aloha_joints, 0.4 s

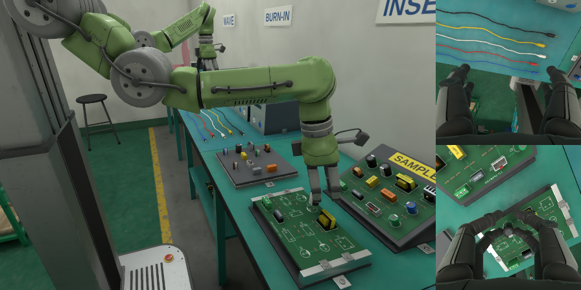R joints 17 -13 47 59 148 95 -105, 512 -342 885, 21 -12 -97, -50 -87 0, 17, tips 18 -16 146, 18 16 146, -18 17 146, -18 -17 146. L joints 23 -20 64 70 117 152 -166, 430 348 1017, -1 0 -100, 18 -98 0, 126, tips 18 74 147, 18 -74 147, -18 -74 147, -18 74 147. Torso joints 846. Base. Camera 165 -694 1227, 25 86 -44, 96 -29 -3
[0.406, -0.343, 1.112, 1.221, 2.035, 2.646, -2.901, 1.00, 0.018, 0.074, 0.147, 0.018, -0.074, 0.147, -0.018, -0.074, 0.147, -0.018, 0.074, 0.147, 0.293, -0.220, 0.824, 1.021, 2.585, 1.664, -1.840, 0.13, 0.018, -0.016, 0.146, 0.018, 0.016, 0.146, -0.018, 0.017, 0.146, -0.018, -0.017, 0.146, 0.846, 0.000, 0.000, 0.000]

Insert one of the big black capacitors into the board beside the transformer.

[0.406, -0.345, 1.113, 1.222, 2.035, 2.646, -2.901, 1.00, 0.018, 0.074, 0.147, 0.018, -0.074, 0.147, -0.018, -0.074, 0.147, -0.018, 0.074, 0.147, 0.291, -0.213, 0.802, 1.014, 2.595, 1.631, -1.819, 0.13, 0.018, -0.016, 0.146, 0.018, 0.017, 0.146, -0.018, 0.012, 0.145, -0.018, -0.012, 0.145, 0.846, 0.000, 0.000, 0.000]
